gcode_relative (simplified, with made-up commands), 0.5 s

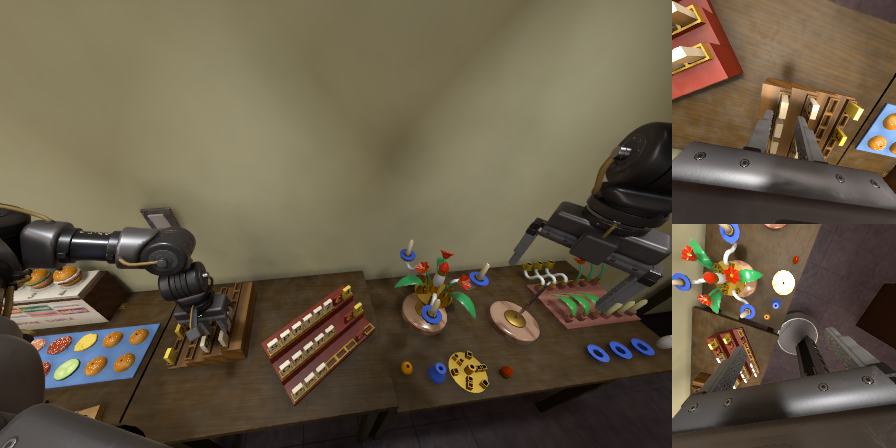R 450 -290 467, 0 0 -100, -59 -80 0, 110. L 356 407 167, 0 0 -100, -36 93 0, 31. Camera 134 20 774, 76 17 -62, 22 -97 0

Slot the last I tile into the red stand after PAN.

T2 G91 G1 X-0.2 Y-0.1 Z-41.8 A0.0 B0.0 C0.5 S31.5
